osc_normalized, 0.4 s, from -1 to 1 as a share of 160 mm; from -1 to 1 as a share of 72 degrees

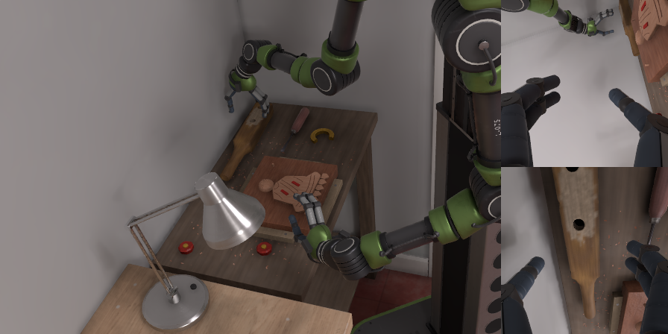R 299 -683 110, 0 0 -100, -80 61 0, 104, tips 0 -61 145, 12 60 147, -12 60 147. L 340 -86 188, 9 -98 18, 35 -14 -93, 61, tips 0 40 145, 12 -38 146, -12 -38 146. Base. Camera 634 1032 1275, -14 -77 -63, -94 30 -16

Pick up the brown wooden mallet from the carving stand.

[0.009, -0.018, -0.191, 0.001, 0.000, 0.003, -0.45, 0.000, 0.052, 0.000, 0.000, -0.039, 0.004, 0.000, -0.039, 0.004, 0.000, 0.000, 0.000, 0.000, 0.000, 0.000, 0.02, 0.000, 0.000, 0.000, 0.000, 0.000, 0.000, 0.000, 0.000, 0.000, 0.000, 0.000, 0.000]
